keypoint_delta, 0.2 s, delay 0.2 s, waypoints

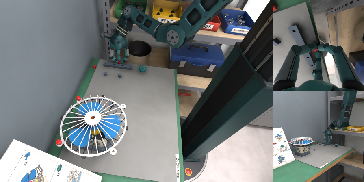R -53 558 671, 0 100 0, 77 0 63, 8, tips 0 -15 152, 6 4 149, -13 7 152. Base. Camera 578, 6 77 63, 100 -8 0

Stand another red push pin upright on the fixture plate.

R517476484471494531454494526t500505498i499499499m507495496 B500500500
